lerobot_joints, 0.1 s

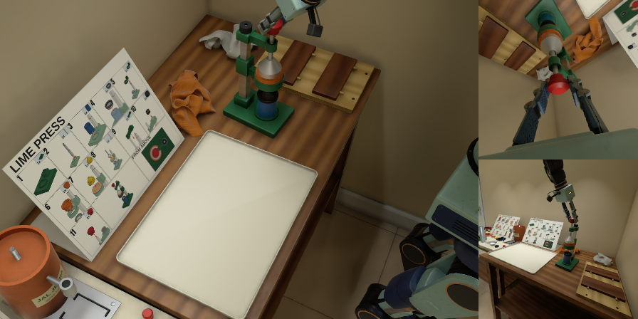R joints 24 22 34 113 119 -28 71, 617 -7 330, 56 -16 -82, 27 96 0, 42. Torso joints 416. Base. Camera 34 836 1100, 39 -48 -78, -77 -64 1
{"j1.pos": 24.1, "j2.pos": 21.6, "j3.pos": 34.5, "j4.pos": 112.5, "j5.pos": 119.2, "j6.pos": -27.6, "j7.pos": 70.9, "grip.pos": 30, "t1.pos": 416.4, "forward.pos": 0.0, "left.pos": 0.0, "turn_left.pos": 0.0}

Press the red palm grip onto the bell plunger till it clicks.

{"j1.pos": 23.9, "j2.pos": 21.7, "j3.pos": 34.2, "j4.pos": 112.7, "j5.pos": 118.7, "j6.pos": -27.4, "j7.pos": 71.4, "grip.pos": 23, "t1.pos": 416.5, "forward.pos": 0.0, "left.pos": 0.0, "turn_left.pos": 0.0}
